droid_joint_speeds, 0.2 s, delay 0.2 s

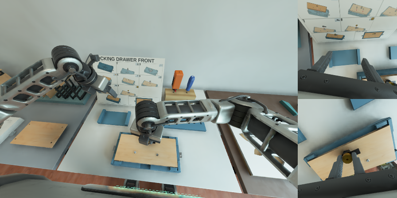R joints 62 11 -91 115 -118 96 115, 264 27 89, 0 0 -100, -21 -98 0, 25. L joints 44 57 -40 124 -118 93 35, 426 234 197, 33 -10 -94, -29 -96 0, 80. Torso joints 462. Base. Camera 117 7 532, 65 6 -76, 9 -100 0

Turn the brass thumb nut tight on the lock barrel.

[-0.01, 0.01, 0.01, 0.01, -0.01, -0.01, 0.05, 1.00, 0.00, 0.00, 0.00, 0.00, 0.00, 0.00, 0.00, 0.28, 0.000, 0.000, 0.000, 0.00]
